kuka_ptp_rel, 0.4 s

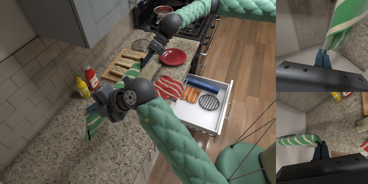R joints 75 46 -67 110 61 -65 84, 862 -117 808, 59 38 -71, -15 -81 -56, 2. L joints 73 38 -56 94 40 -68 -66, 1016 199 889, 83 -12 -55, -48 36 -80, 2. Torso joints 867. Base. Camera 796 518 1366, 11 -64 -76, -99 -7 -8

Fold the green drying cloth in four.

R: PTP_REL {A1 -2.60, A2 1.19, A3 0.58, A4 1.20, A5 -2.74, A6 3.62, A7 2.21}
R: GRIP(0.0)
L: PTP_REL {A1 2.68, A2 -0.38, A3 -1.25, A4 0.55, A5 -0.17, A6 -1.71, A7 -4.52}
L: GRIP(0.9)
